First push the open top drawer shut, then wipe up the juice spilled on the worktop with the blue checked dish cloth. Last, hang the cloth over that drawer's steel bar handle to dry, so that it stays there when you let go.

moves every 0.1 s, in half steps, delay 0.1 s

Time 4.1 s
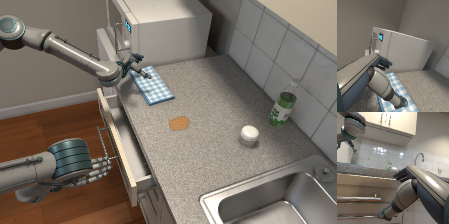C544 R447715398557551564571430492093t515490622i521603619m504605623r487605619l472602598e448640350 L485672491574557536533516407093t515510622i521397619m504395623r487394619l472398598e376623461

R506580461484490479500e500606405 L535546507
R528564490491490487500e493546470 L531544507
R540542513495494494500e497516490 L518538513
R535526515e499506494 L511528512
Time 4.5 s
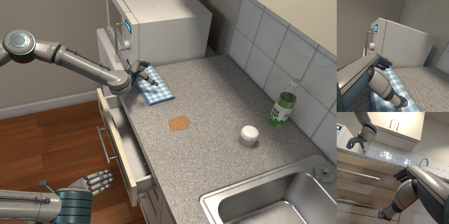C544 R450731393560550563562422503093t515490622i521603619m504605623r487605619l472602598e450662331 L492681493573557538534518408093t515510622i521397619m504395623r487394619l472398598e383632456

R524512508 L506516503
R512504501
hold
hold
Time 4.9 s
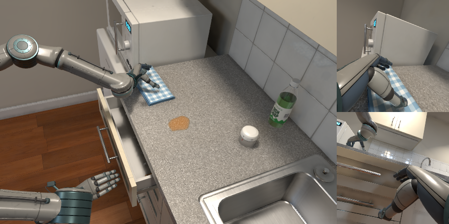C544 R455734395560550563562422504093t515490622i521603619m504605623r487605619l472602598e450663331 L493685493573557538534518408093t515510622i521397619m504395623r487394619l472398598e385636454

L499500503
hold
R502500499
R510500502
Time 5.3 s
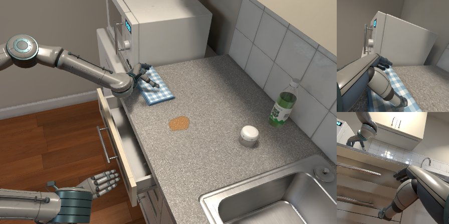C544 R455734395560550562562422504093t515490622i521603619m504605623r487605619l472602598e450662331 L493684494573557538534518408093t515510622i521397619m504395623r487394619l472398598e385636454

R519502506
R528504510502502499500
R536506513
R549504515
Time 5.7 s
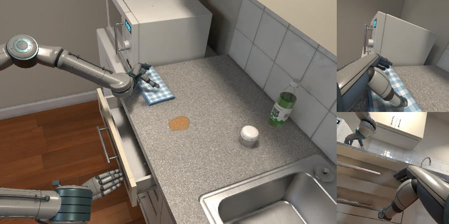C544 R459734396561549562561421503093t515490622i521603619m504604623r488605619l472602598e450662332 L493684494573557538534518408093t515510622i521397619m504395623r487394619l472398598e385636454

R563502521
R570502527499500503500m499502500
R571502528
R559502523m498502500
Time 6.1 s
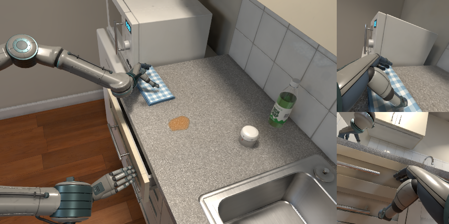C544 R472734401561549562561421503093t515490622i521603619m505604623r488605619l472602598e450659333 L493684494573557538534518408093t515510622i521397619m504395623r487394619l472398598e385636454

R548500518m498502500
R539498514
R533500512
R528500510m498503499
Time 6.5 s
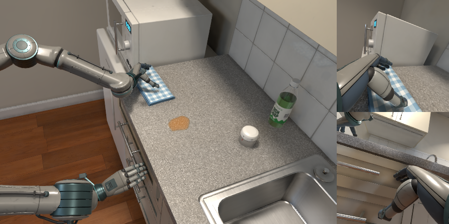C544 R481734405561549562561421503093t515490622i521603619m505604623r488605620l472602598e451658334 L493684494573557538534518408093t515510622i521397619m504395623r487394619l472398598e385636454

R523500509
R506500503m498504499
R480498497m500502500
R449496488m501499500e501502493
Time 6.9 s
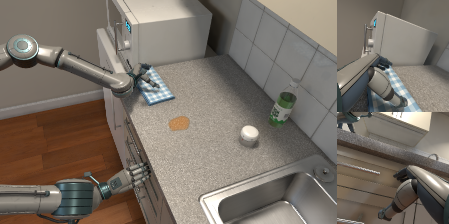C544 R484734406561550562562421503093t515490622i521603619m503607622r488605619l472602598e451658335 L493685494573557538534518408093t515510622i521397619m504395623r487394619l472398598e385636454

R426496484
R412496492498500492500
R405492504496502484500
R418492520494502476500e477538543
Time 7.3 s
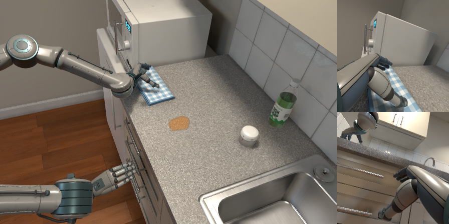C544 R467733404563548561559419504093t515490622i521603619m504606622r488605619l472602598e450659336 L493684494573557538534518408093t515510622i521397619m504395623r487394619l472398598e385636454

R436492538492502468500e475550529
R453490547491502466500e473562505
R463490546491504466500e474566489
R470490543491504466500e471562488
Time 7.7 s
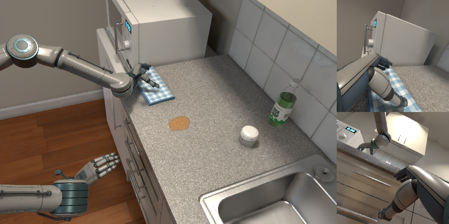C544 R454730412573536557539408508093t515490622i521603619m504605622r488605619l472602598e445669341 L493684494573557538534518408093t515510622i521397619m504395623r487394619l472398598e385636454

R474492541493502470500e471552492
R482494530495500478500e479534499
R487498518497500486500
R496498509
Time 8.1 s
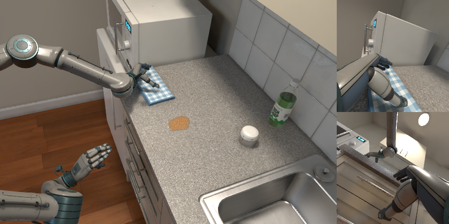C544 R450729419581524554521403512093t515490622i521603619m504605622r488605619l472602598e439680339 L493685494573557538534518408093t515510622i521397619m504395623r487394619l472398598e385636454

R499500503499498498500
hold
R500500500500500500500
hold
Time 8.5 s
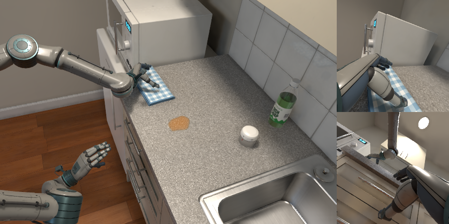C544 R449728420581522554518402512093t515490622i521603619m504605622r488605619l472602598e439681340 L493684494573557538534518408093t515510622i521397619m504395623r487394619l472398598e385636454

L500502500
L500510500
L500520500
L500526500
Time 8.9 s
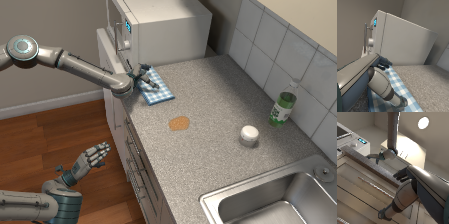C544 R449728420581522554519402512093t515490622i521603619m504605622r488605619l472602598e439681340 L493686494573557538534518408093t515510622i521397619m504395623r487394619l472398598e385636454

L500526500
L500520500
L500510500
L500508500
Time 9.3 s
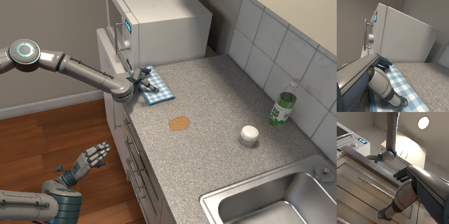C544 R449728420581522554519403512093t515490622i521603619m504605622r488605619l472602598e439681340 L493690494573557538534518408093t515510622i521397619m504395623r488394619l472398598e386639453

L502508499
L510506488499504503500
L517506473499508503500
L527508448500518500500
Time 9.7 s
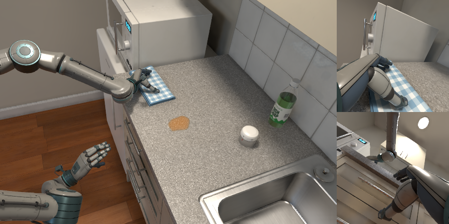C544 R449728420581522554518402512093t515490622i521603619m504605622r488605619l472602598e439681340 L494691492573558537533518407093t516509622i521397619m504395623r488394619l472398598e387640452

L531508425500528500500t498501500
L531506416500534500500t497502499l498501501
L530506415498534501500t496503499
L530508415498534501500r499502501
